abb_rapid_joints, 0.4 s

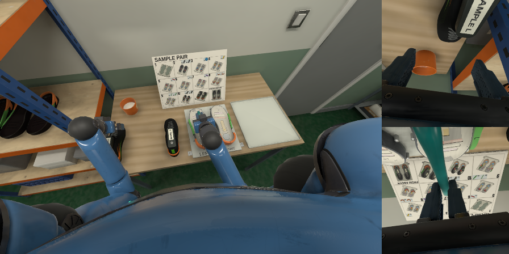R joints -22 -16 136 -21 -64 15, 486 -129 117, 87 0 -50, -5 99 -10, 15. L joints 13 5 139 0 -112 -14, 473 309 144, 51 12 -85, -3 99 13, 94. Torso joints 643. Base. Head -10 60. Camera 96 -12 702, 49 -9 -87, -18 -98 0
T_ROB_R: MoveAbsJ [-22.3,-15.7,136.4,-21.5,-64.0,14.9], vmax, fine, tool0;
T_ROB_R: g_MoveTo 14.5;
T_ROB_L: MoveAbsJ [13.4,5.2,138.8,0.0,-112.4,-13.9], vmax, fine, tool0;
T_ROB_L: g_MoveTo 94.0;
Set_torso [643.2];
Set_base [0.0,0.0,0.0];
Set_head [-10.2,60.1];

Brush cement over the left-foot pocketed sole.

T_ROB_R: MoveAbsJ [-28.7,-17.6,137.3,-35.3,-69.0,29.6], vmax, fine, tool0;
T_ROB_R: g_MoveTo 0.3;
Set_head [-10.3,60.0];
